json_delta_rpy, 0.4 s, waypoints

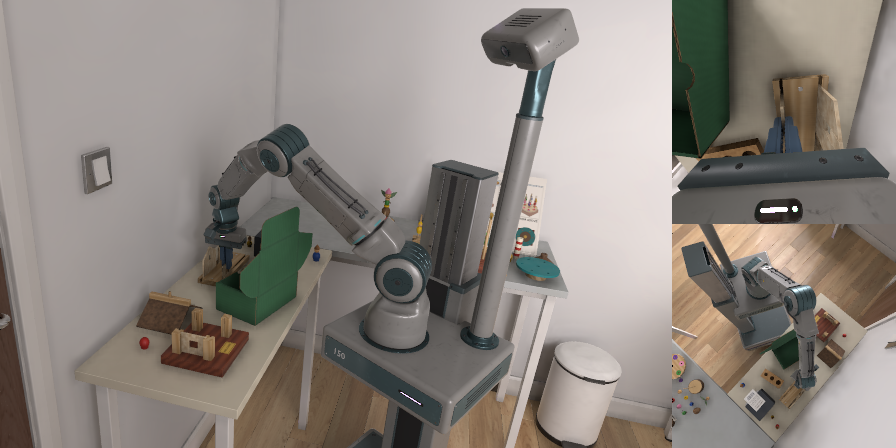R 101 -587 51, -9 -5 -100, 49 -87 0, 3. Base. Camera 953 546 758, -71 -60 -37, -67 74 9

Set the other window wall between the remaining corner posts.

{"arm": {"position": {"x": 0.2, "y": 0.3, "z": 11.8}, "rotation": {"roll": 0.0, "pitch": 0.0, "yaw": 0.5}, "grip": 0.00}}
